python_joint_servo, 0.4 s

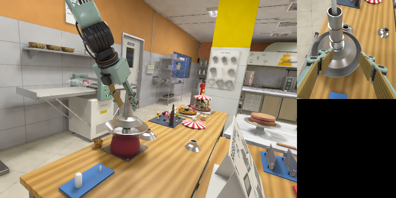R joints -21 30 119 75 30 57, 681 425 1154, 14 57 -81, 97 -23 0, 77. Torso joints 240. Camera 954 -295 1344, -22 95 -20, 97 24 9
arm.servo_j([-0.365, 0.527, 2.073, 1.313, 0.527, 0.997])
arm.gripper.move(0.077)
torso.move(0.240)

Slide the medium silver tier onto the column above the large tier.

arm.servo_j([-0.350, 0.660, 1.760, 0.945, 0.728, 1.187])
arm.gripper.move(0.075)
